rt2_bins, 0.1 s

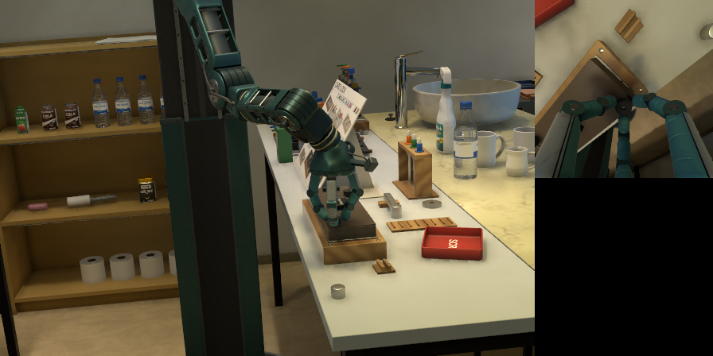R 440 264 912, -1 0 -100, 28 -96 0, 28, tips 0 -21 152, 20 12 152, -19 11 151. Base. Camera 1803 53 1373, -96 5 -26, 7 99 -7

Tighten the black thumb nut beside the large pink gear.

0 128 128 129 128 129 171 201 128 127 129 129 128 129 128 129 129 128 128 128
